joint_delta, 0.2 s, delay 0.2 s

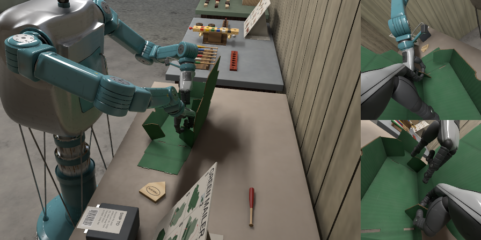R joints 87 16 -111 90 52 -35 42, 487 35 48, 1 -1 -100, 59 81 0, 0, tips 18 37 106, 19 50 109, 6 46 61. L joints 39 34 -32 105 68 -81 -33, 460 140 111, 0 -1 -100, -28 96 -1, 63, tips 15 8 124, 15 -97 126, 6 -44 74. Torso joints 305. Base. Camera 685 -1021 777, -17 83 -53, 98 22 3

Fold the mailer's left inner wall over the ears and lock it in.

R491500500499489502505500t503518491i505480479m500499501 L461600598521622495433500t500500499i500496498m500500500
